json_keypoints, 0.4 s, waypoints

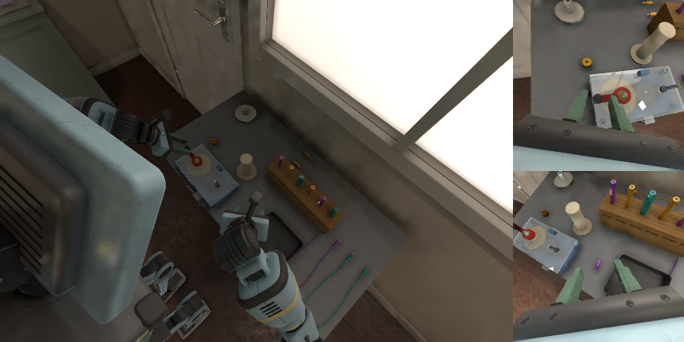R 474 -111 932, 49 33 -81, 57 -82 1, 56. L 497 230 874, 53 -26 -81, -44 -90 0, 38. Base. Camera 345 -248 1574, 33 29 -90, 69 -73 2
{"right": {"points": [416.1, -150.6, 1029.6, 453.0, -80.3, 932.0, 495.7, -142.7, 932.5]}, "left": {"points": [434.0, 260.3, 971.2, 484.5, 203.6, 873.9, 509.7, 255.5, 873.8]}, "base": [0.0, 0.0, 0.000]}

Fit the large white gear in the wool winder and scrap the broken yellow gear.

{"left": {"points": [439.2, 257.1, 954.2, 489.8, 200.4, 856.9, 515.0, 252.3, 856.9]}}
